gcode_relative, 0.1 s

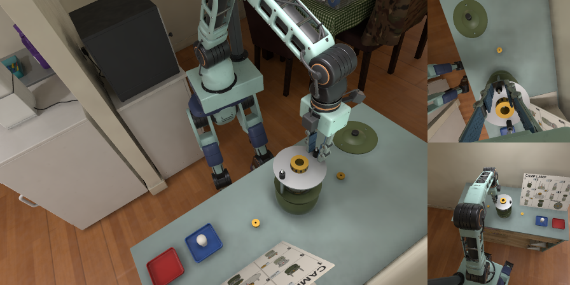R 531 113 1073, 1 -1 -100, 98 18 1, 30. Base. Camera 878 -192 1706, -63 7 -77, 34 92 -20

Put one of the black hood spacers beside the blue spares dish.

G91 G1 X0.0 Y0.0 Z0.0 A0.0 B0.0 C0.0 S12.0
